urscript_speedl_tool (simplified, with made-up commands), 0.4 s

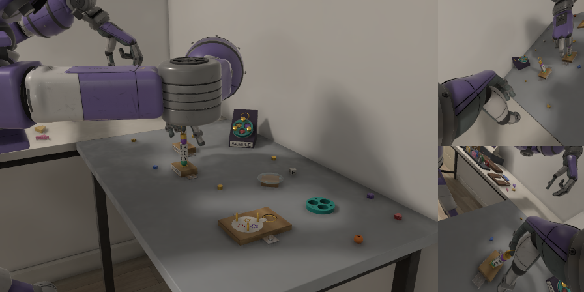R -93 330 985, 0 100 0, -72 0 70, 66, tips 9 -19 120, 19 31 93, 4 93 125, -10 40 66. L -279 214 1260, 0 100 0, -100 0 -9, 36, tips 15 -21 125, 24 -72 125, 6 -72 125, -10 -40 66. Base. Camera 1214, 0 34 94, 100 0 0

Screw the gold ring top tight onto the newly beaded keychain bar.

right: speedl(in_tool([-0.001, -0.038, -0.004, 0.00, 0.01, 0.47]), a=5)
right: rq_move(78)
right: set_thumb([0.000, 0.000, 0.000])
right: set_index([0.000, 0.000, 0.000])
right: set_middle([0.000, 0.000, 0.000])
right: set_ring([0.000, 0.000, 0.000])
left: speedl(in_tool([0.000, 0.000, 0.000, 0.00, 0.00, 0.00]), a=5)
left: rq_move(158)
left: set_thumb([0.000, 0.000, 0.000])
left: set_index([0.000, 0.000, 0.000])
left: set_middle([0.000, 0.000, 0.000])
left: set_ring([0.000, 0.000, 0.000])
set_base([0.000, 0.000, 0.000])
